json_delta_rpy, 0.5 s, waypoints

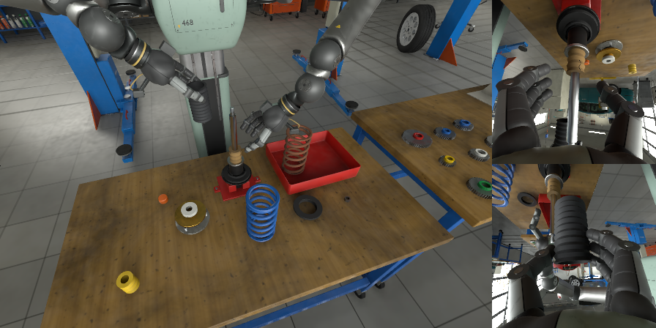R 400 -90 385, -10 67 -73, -99 -15 -1, 51, tips 0 -37 145, 23 27 146, 0 31 147, -23 27 146. L 457 45 230, -23 -64 -73, 95 -33 0, 71, tips 0 46 145, 23 -44 146, 0 -43 146, -23 -44 147. Base. Camera 989 -126 686, -67 20 -72, 30 95 -2

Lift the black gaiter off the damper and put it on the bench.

{"right": {"position": {"x": -47.0, "y": -86.6, "z": -177.3}, "rotation": {"roll": 0.0, "pitch": 0.2, "yaw": 12.0}, "grip": 0.28, "thumb": {"thumb_x": 0.0, "thumb_y": 10.4, "thumb_z": -1.6}, "index": {"index_x": 0.0, "index_y": -5.1, "index_z": -1.0}, "middle": {"middle_x": 0.0, "middle_y": -8.7, "middle_z": -1.8}, "ring": {"ring_x": 0.0, "ring_y": -3.9, "ring_z": -0.9}}, "left": {"position": {"x": 0.6, "y": 1.3, "z": -0.5}, "rotation": {"roll": 0.0, "pitch": 0.0, "yaw": 0.2}, "thumb": {"thumb_x": 0.0, "thumb_y": -0.1, "thumb_z": 0.0}, "index": {"index_x": 0.0, "index_y": 0.1, "index_z": -0.5}, "middle": {"middle_x": 0.0, "middle_y": -0.4, "middle_z": 0.0}, "ring": {"ring_x": 0.0, "ring_y": -0.4, "ring_z": 0.0}}, "base": {"forward": 0.0, "left": 0.1, "turn_left": 0.0}}
